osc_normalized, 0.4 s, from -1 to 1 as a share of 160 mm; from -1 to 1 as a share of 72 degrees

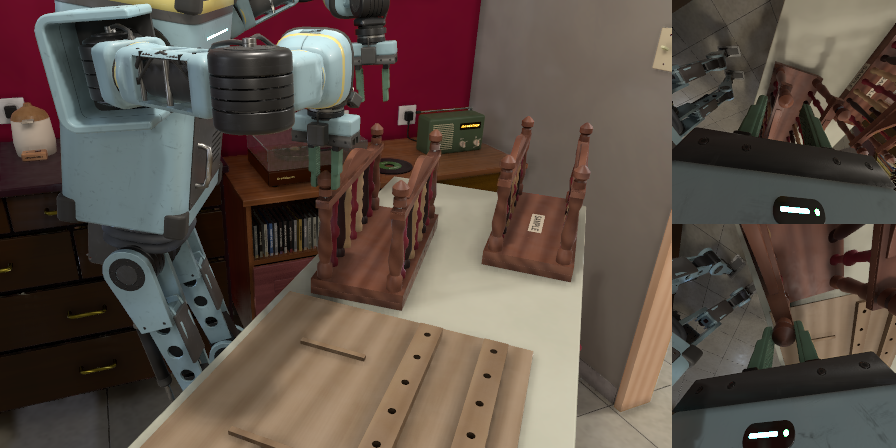R 327 -177 231, 0 0 -100, 94 -34 0, 28. L 420 193 308, 9 -6 -99, 97 -20 10, 46. Base. Camera 373 -1125 585, -3 91 -42, 100 4 2

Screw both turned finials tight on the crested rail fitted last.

[0.000, 0.000, 0.000, 0.000, 0.000, 0.000, 1.00, 0.061, -0.144, -0.207, 0.033, 0.063, 0.247, 0.16, 0.000, 0.000, 0.000]
